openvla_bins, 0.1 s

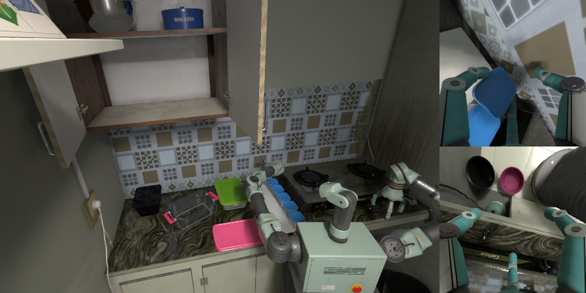R 875 334 1188, 4 90 43, -100 2 6, 118, tips 0 -67 147, 58 34 146, -58 34 146. L 325 175 1664, -16 18 97, -16 -98 15, 85, tips 0 49 146, 44 -27 147, -44 -27 147. Base. Camera 1864, -4 -90 -43

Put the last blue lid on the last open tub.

128 128 128 128 128 128 211 128 128 128 128 128 128 128 128 128 131 128 128 128 128 128 146 128 128 128 128 129 128 128 129 128 128 128 128
